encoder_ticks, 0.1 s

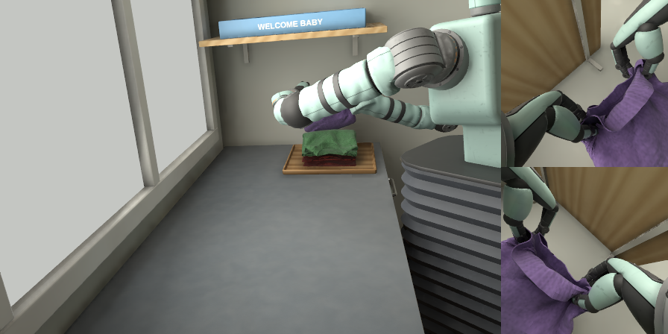R joints 42 8 -44 96 -20 -125 111, 552 -117 991, 63 -53 -57, 44 -37 82, 2, tips 12 28 104, 18 43 103, 4 41 107. L joints 66 30 -57 63 -15 28 65, 644 -37 991, 36 -73 -57, -26 51 -82, 1, tips 15 -29 105, 18 -43 106, 4 -41 105. Torso joints 250. Base. Camera -467 1080 1290, 76 -57 -32, -62 -78 -9
2528,2139,1552,3144,1815,629,3311,2,12,28,104,18,43,103,4,41,107,2801,2395,1396,2761,1880,2366,2793,1,15,-29,105,18,-43,106,4,-41,105,250,0,0,2048

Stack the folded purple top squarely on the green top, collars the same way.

2521,2143,1549,3131,1809,642,3324,0,13,39,101,18,36,99,4,34,104,2797,2376,1400,2734,1875,2379,2774,0,17,-58,90,15,-24,96,4,-32,100,250,0,0,2048
